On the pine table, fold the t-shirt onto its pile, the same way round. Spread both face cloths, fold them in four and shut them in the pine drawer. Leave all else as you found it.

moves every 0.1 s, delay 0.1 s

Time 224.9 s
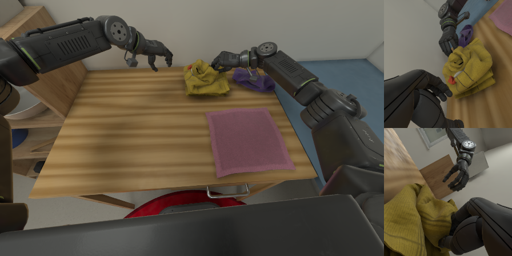C558 R522601387449579532415448493000t510530605i519541605m502543607r489538603l477540592e584572305 L470587376504597524411515457040t512487604i518435606m504434605r490434602l477432592e404542297 E494557

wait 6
Ri496478487
Rt506531484i497485492m502491494r500504500l499504500
Rt504511495i499504500m501504497r499515502l498513501
Rt502492499i500515500m501514498r500516500l500516500
Rt502488500i499517500m500514499r500515499l500515500
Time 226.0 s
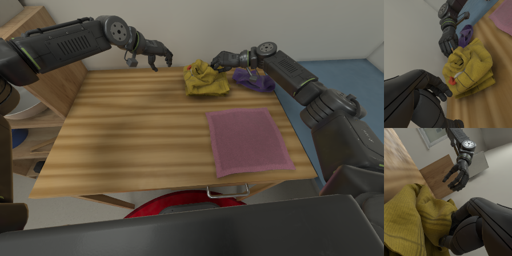C558 R522601387449579532415448493001t511532604i518545606m504546606r489546603l475547593e583572305 L470587376504597524411515457040t512487604i518435606m504434605r490434602l477432592e404542297 E494557

Rt502485501i499515499m500513499l501508499
Rt500492501i499508500m500506500r500506499l501506499
Rt500498501i500502500m500501500r500503500
Ri500499500
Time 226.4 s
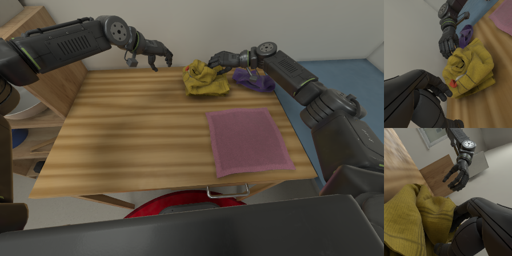C558 R522601387449579532415448493028t513519604i517560605m504560605r489557602l476558592e583572305 L470587376504597524411515457040t512487604i518435606m504434605r490434602l477432592e404542297 E494557

Rt500501500
Ri500499500
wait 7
R501501498
R503500498
R505500499
R508499499
